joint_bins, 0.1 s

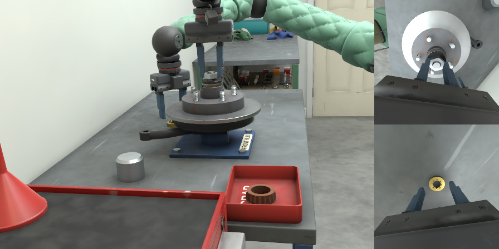R joints 125 52 -124 107 -72 79 -68, 744 -311 41, 0 0 -100, -90 -44 0, 61. L joints 146 9 -129 102 -35 65 132, 658 -101 189, 0 0 -100, 95 -30 0, 31. Torso joints 448. Camera 827 935 373, -9 -95 -29, -99 12 -7

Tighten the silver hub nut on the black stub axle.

128 128 128 128 128 128 128 141 123 132 135 128 121 132 98 0 128
